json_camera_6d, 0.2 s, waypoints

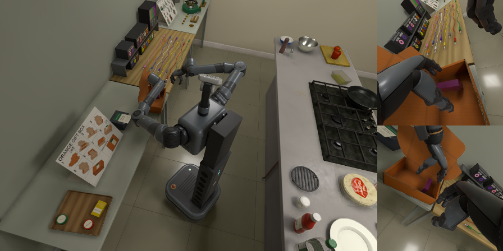R -98 -350 1709, -7 62 78, -96 -26 12, 36, tips 17 21 123, 26 73 124, 6 73 125, -15 74 121. L -274 -298 1723, -6 63 78, 23 76 -60, 87, tips 16 5 124, 28 -98 125, 6 -98 125, -17 -98 121. Base. Camera 2161, 7 -62 -78
{"right": {"position": [-0.098, -0.350, 1.709], "rotation": [-0.277, 0.740, -0.612, -0.958, -0.261, 0.118], "gripper": 0.036, "thumb": [0.017, 0.021, 0.123], "index": [0.026, 0.073, 0.124], "middle": [0.006, 0.073, 0.125], "ring": [-0.015, 0.074, 0.121]}, "left": {"position": [-0.274, -0.298, 1.723], "rotation": [0.971, -0.146, 0.187, 0.231, 0.765, -0.602], "gripper": 0.087, "thumb": [0.016, 0.005, 0.124], "index": [0.028, -0.098, 0.125], "middle": [0.006, -0.098, 0.125], "ring": [-0.017, -0.098, 0.121]}, "base": [0.000, 0.000, 0.000]}

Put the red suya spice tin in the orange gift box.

{"right": {"position": [-0.099, -0.350, 1.709], "rotation": [-0.278, 0.741, -0.612, -0.958, -0.261, 0.119], "gripper": 0.036, "thumb": [0.017, 0.021, 0.123], "index": [0.025, 0.073, 0.124], "middle": [0.006, 0.073, 0.124], "ring": [-0.015, 0.074, 0.121]}, "left": {"position": [-0.271, -0.283, 1.673], "rotation": [0.975, -0.158, 0.157, 0.223, 0.740, -0.635], "gripper": 0.086, "thumb": [0.017, 0.004, 0.124], "index": [0.028, -0.098, 0.125], "middle": [0.006, -0.099, 0.124], "ring": [-0.017, -0.099, 0.121]}, "base": [0.000, 0.000, 0.000]}
